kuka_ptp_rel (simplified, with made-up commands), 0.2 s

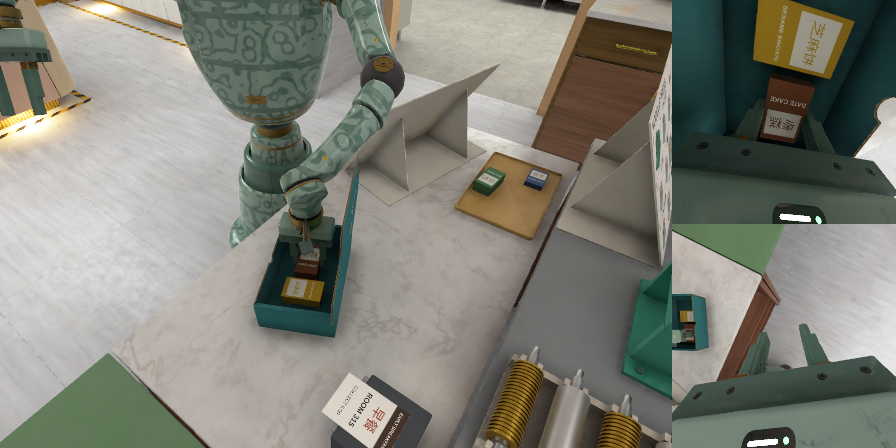R joints 105 52 -80 99 112 -102 69, 583 -272 372, 41 6 -91, 15 -99 0, 42. L joints 75 24 -91 57 99 -81 56, 584 208 26, 1 1 -100, -7 -100 -1, 50. Torso joints 296. Base. Camera 1133 322 702, -70 -7 -71, -10 99 0

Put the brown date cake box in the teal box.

L: PTP_REL {A1 -0.07, A2 -0.19, A3 0.07, A4 -0.50, A5 0.12, A6 -0.02, A7 -0.38}
L: GRIP(65.3)
